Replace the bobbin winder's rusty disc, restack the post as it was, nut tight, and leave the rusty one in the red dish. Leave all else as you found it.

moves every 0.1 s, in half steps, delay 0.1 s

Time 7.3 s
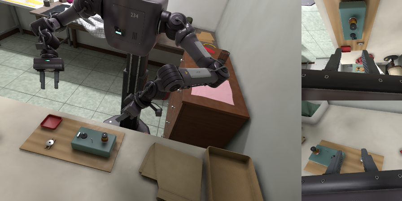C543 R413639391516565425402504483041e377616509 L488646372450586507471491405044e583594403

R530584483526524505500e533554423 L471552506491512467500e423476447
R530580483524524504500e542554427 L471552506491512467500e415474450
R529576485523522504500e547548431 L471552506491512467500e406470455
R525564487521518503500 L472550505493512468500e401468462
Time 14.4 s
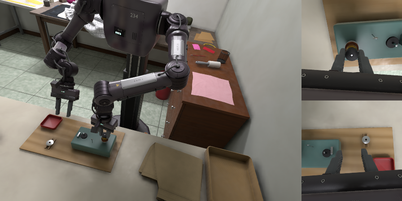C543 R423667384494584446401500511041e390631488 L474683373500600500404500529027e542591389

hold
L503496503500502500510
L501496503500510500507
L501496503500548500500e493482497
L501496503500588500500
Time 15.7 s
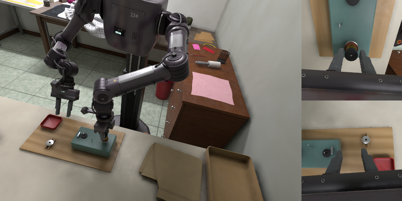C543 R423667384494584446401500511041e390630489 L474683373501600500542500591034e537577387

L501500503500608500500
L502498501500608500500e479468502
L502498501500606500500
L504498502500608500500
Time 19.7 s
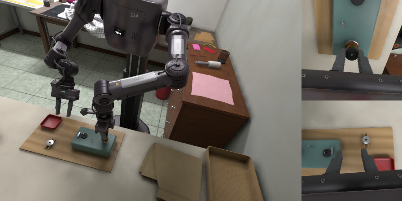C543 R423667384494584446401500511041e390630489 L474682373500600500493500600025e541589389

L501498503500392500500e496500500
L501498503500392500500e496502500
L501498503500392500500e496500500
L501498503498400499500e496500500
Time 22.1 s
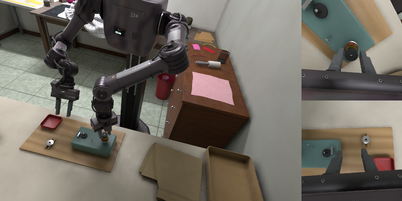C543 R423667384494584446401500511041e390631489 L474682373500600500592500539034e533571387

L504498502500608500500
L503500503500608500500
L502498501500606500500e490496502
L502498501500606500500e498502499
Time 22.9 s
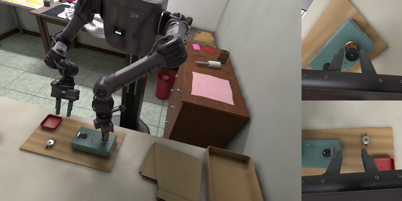C543 R423667384494584446401500511041e390630489 L474682373500600500531499405034e531566387

L501500503502608501500e497506501
Re503504493 L501498503500608500500e497504501
L503498503500608500500e498502499
Re502496495 L502498501500608500500e493496501
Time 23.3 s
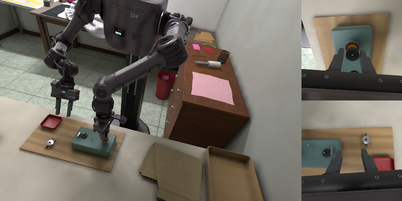C543 R423667384494584446401500511041e390630489 L474682373500600500450500413034e531566387

L502500501500600500485
R501498503500502500500 L501498503500560500500
L502498501500512500500
L503500503500456500500
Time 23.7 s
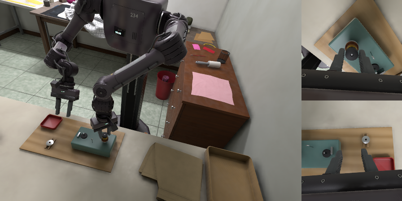C543 R422667384494584446401500511041e391631488 L474682373500600500417500444026e529564388

L504500502500412500500
L504500502500394500500
L503500503500390500500
L503500503499390502500
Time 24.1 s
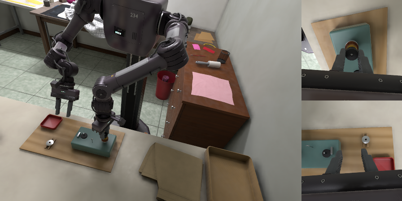C543 R422667384494584446401500511041e391631488 L473682373501600500477500403026e533571387

L503500503499392502500
L503500503500392500500
L505500504500390500500
L505500504500392500500
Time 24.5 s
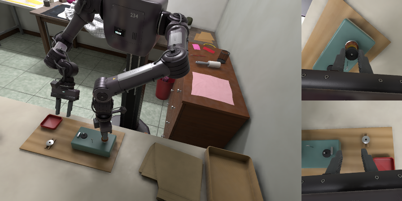C543 R423667384494584446401500511041e391631488 L474682372500600500557500418026e538578387

L503500503500394500500
L503498503500392500500e503524503
L502498505500392500500
L502498505500392500500
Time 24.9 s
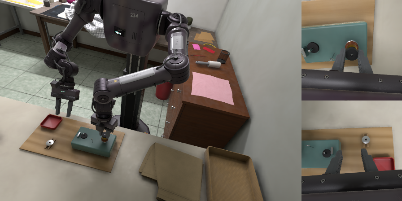C543 R423667384494584446401500511041e391631488 L474682372500600500599500486026e540584388

L502498505500392500500
L502498505500392500500
L502498505500392500500e497512503
L502498505499392502500e496504500
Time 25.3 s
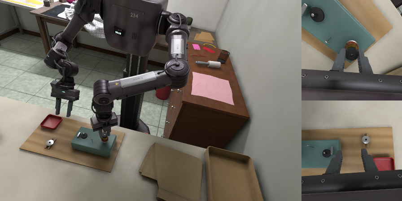C543 R423667384494584446401500511041e391631488 L474682372501600500583500556026e541588389

L502498505499392502500e496496498
L502498505500392500500
L500498504500394500500e491500500
L500498504500392500500
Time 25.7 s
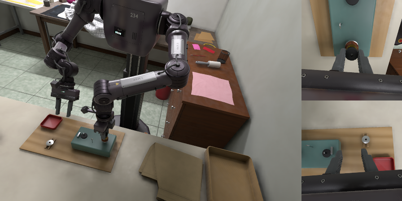C543 R423667384494584446401500511041e391631488 L474682373501600500504500600025e541588388

L501498503499392502500e494500499
L501498503499392502500e498498499
L501498503500392500500e496498500
L501498503500392500500e499504502
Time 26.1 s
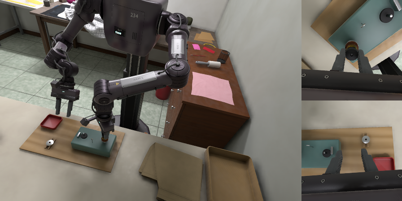C543 R423667384494584446401500511041e391631488 L474682373501600500429501570025e541589389

L501498503500400500500
L501498503500438500500
hold
hold
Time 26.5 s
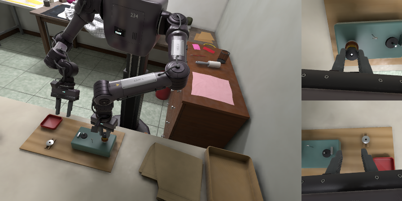C543 R423667384494584446401500511041e391631488 L474682373501600500404501529025e541591389

L501498503500500500500
hold
L501498503499500502510
L501500503499500502509
L501500503500510500500
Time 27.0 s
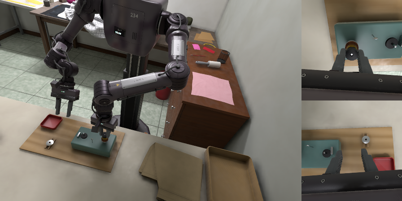C543 R423667384494584446401500511041e391631488 L474682373500600500404500529025e542591389

L501500503500548500500
L502500501500588500500e492476494
L504498502500604500500
L502496501500608500500
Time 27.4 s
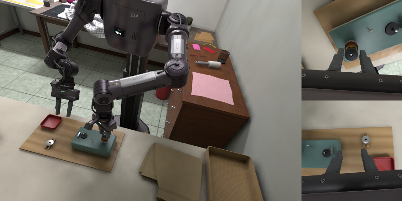C543 R423667384494584446401500511041e391631488 L474682373501600500427501569034e541588388

L502498501500608500500
L502498501500608500500e486472496
L501498503502608501500
L501498503500606500500
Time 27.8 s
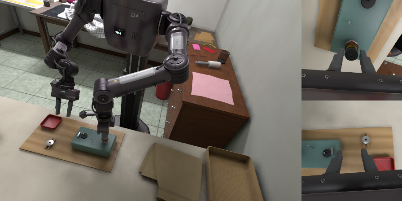C543 R423667384494584446401500511041e391631488 L474682373500600500513500599034e539581387

L504500502500606500500e484472497
L504498502500608500500
L501498503500608500500
L501498503500608500500
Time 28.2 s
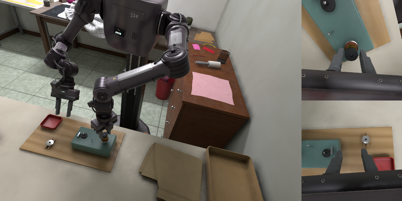C543 R423667384494584446401500511041e391631488 L474682373501600500582500558034e536575387

L502498501500608500500e479468503
L502498501500608500500
L502498501500608500500
L503500503500606500500
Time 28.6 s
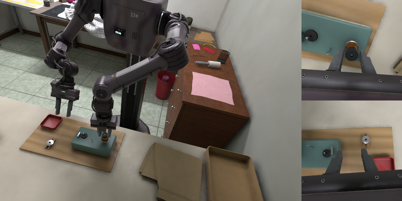C543 R423667384494584446401500511041e391631488 L474682373501600500597499478034e532568387

L504498502502606501500e490490502
L502498501502608501500e498500499
L502498501500608500500e501504498
L502500501500608500500e498504499
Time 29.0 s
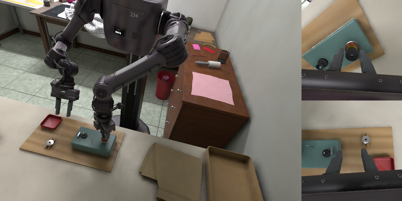C543 R423667384494584446401500511041e390630489 L474682373500600500549500413034e531566387

L503500503500608500500e497506501
R502498501e501504492 L501498503500608500500e497502501
L502498501500608500500e498500499
L502498501500608500500e498502499
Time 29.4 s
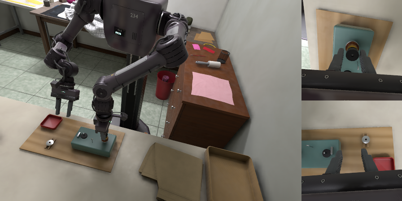C543 R423667384494584446401500511041e390630488 L474682373500600500469500405034e531566387

L504500502500608500500e493498501
Re502506495 L502498501500600500485
L501498503500560500500
L501498503500512500500
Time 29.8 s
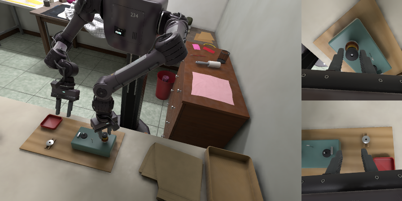C543 R423667384494584446401500511041e391631488 L474682373500600500416500445034e529564388

L502498501500456500500
L504500502500412500500
L504500502500394500500
L504500502500392500500
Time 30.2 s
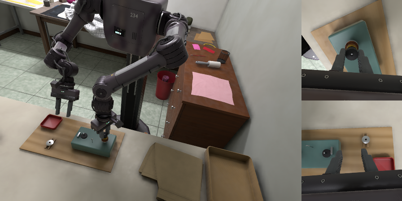C543 R423667384494584446401500511041e391631488 L473682373501600500457500410026e532569387

L504500502499392502500
L505500504499392502504
L505500504500392500500
L505498504500392500500
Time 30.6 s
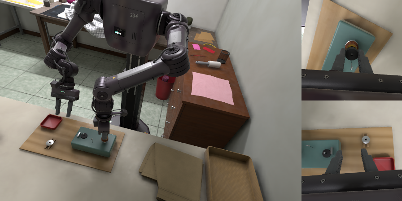C543 R423667384494584446401500511041e391631488 L473682372500600500538500407026e537576387

L505498504500392500500
L505498504500392500500
L504498506500392500500e503524503
L504498506500392500500
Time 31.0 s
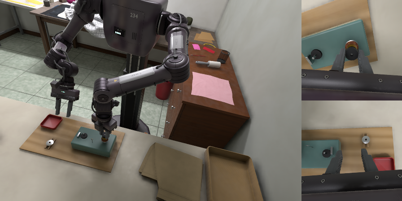C543 R423667384494584446401500511041e390631488 L474682372500600499594500466026e539582387

L502498505502392501500
L502498505502392501500
L502498505500394500500
L502498505500392500500e497512503
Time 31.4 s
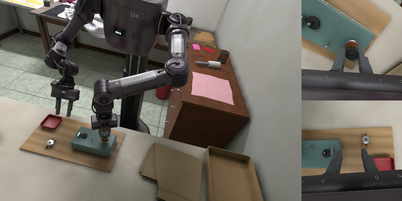C543 R423667384494584446401500511041e390630488 L474682372500600500588500547026e541588389

L502498505500392500500e496502500
L500498504500392500500e494496499
L500498504500392500500
L500498504499392502500e494500499
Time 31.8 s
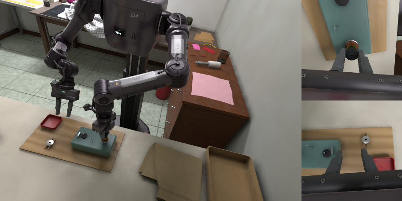C543 R423667384494584446401500511041e391631488 L474682372501600500525500597026e541589389

L500498504499392502500
L500498504500392500500e494498499
L501498503500392500500e492494499
L501498503500392500500e494496499
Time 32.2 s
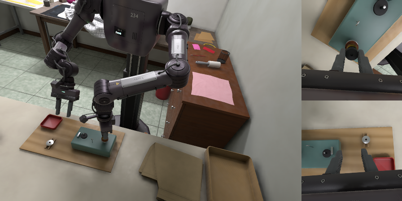C543 R423667384494584446401500511041e391631488 L474682373500600500445500583026e541588388

L501498503500392500500
L501498503498400499500
L502498501498438499500
L502498501500478500500
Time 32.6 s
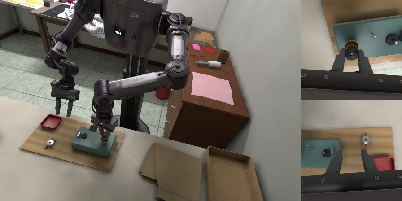C543 R423667384494584446401500511041e391631488 L474682373500600500405500530026e542591389

hold
hold
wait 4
L503498499500502500510
L503498499500510500508
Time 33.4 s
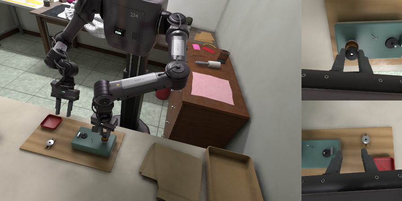C543 R423667384494584446401500511041e391631488 L474682373500600500404500529026e542591389

L503498499500548500500e491484496
L503498499500588500500
L502498501500606500500
L501500503500608500500e487474494
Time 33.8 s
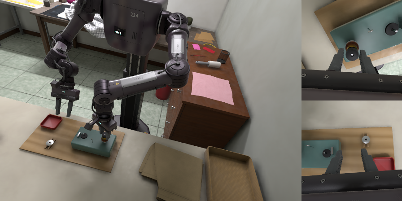C543 R423667384494584446401500511041e390630488 L474682372500600501435500576034e541587388

L501500503500608500500
L503498503500608500500
L503498503500608500500e488472497
L502498501499608502500
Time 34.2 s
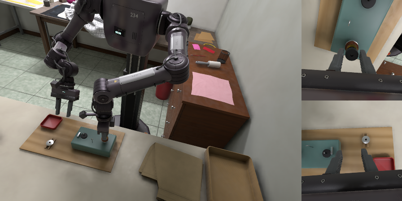C543 R423667384494584446401500511041e390630488 L474682373501600500512500599034e539581387

L502498501500608500500
L504498502500606500500e479468497
L501498503500606500500
L501498503500608500500
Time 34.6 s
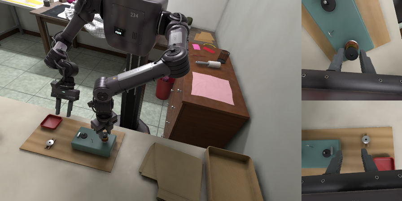C543 R423667384494584446401500511041e390630488 L474682372500600500575500566034e537576387

L501498503500608500500
L502498501500608500500
L504500502500608500500
L501498503502608501500
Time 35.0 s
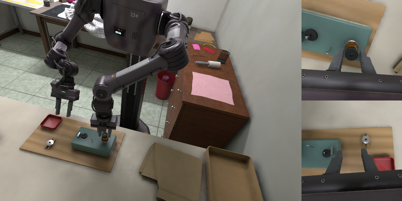C543 R423667384494584446401500511041e390630488 L474682373501600500598499478034e532568387

L502498501502608501500e488484501
L502498501500608500500e493498501
L503500503500608500500e500508500
Re502504495 L504500502500608500500e500506500
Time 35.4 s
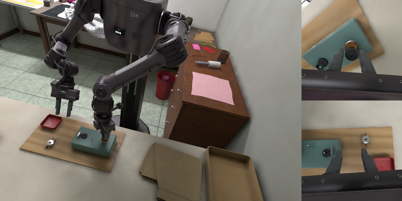C543 R423667384494584446401500511041e391631488 L474682373501600500549500413034e531566387

L503498499500608500500e496498500
L501498503500608500500e496500500
L501498503500608500500e500508500
L502498501502608501500e500508500
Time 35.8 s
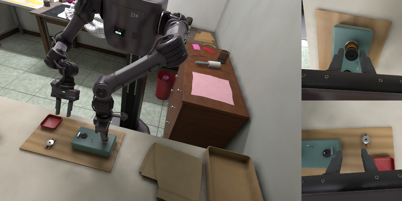C543 R423667384494584446401500511041e391631488 L474682373501600500468500405034e531566387

L502498501502608501500e493496501
L502498501500600500481
L503500503500560500500
L503498503500512500500
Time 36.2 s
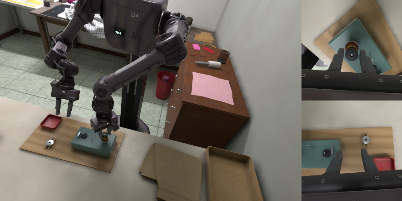C543 R423667384494584446401500511041e391631488 L474682372500600500416500446034e529564388

L501498503500456500500
L502500501500412500500
L504500502499394502500
L504500502500390500500
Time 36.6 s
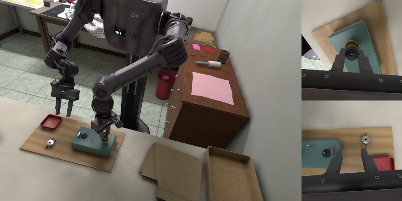C543 R423667384494584446401500511041e391631488 L474682373500600500456500410027e533568387

L504500502500392500500
L504500502498392499500
L504500502500392500500
L504500502500392500500
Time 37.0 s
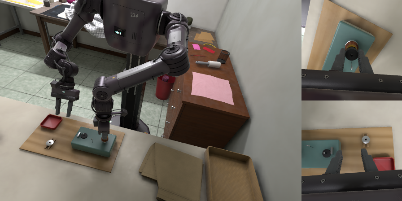C543 R423667384494584446401500511041e391631488 L474682373500600500537500407027e537576387

L504500502498392499500
L504500502498392499500
L504500502498390499500
L504500502498392499500
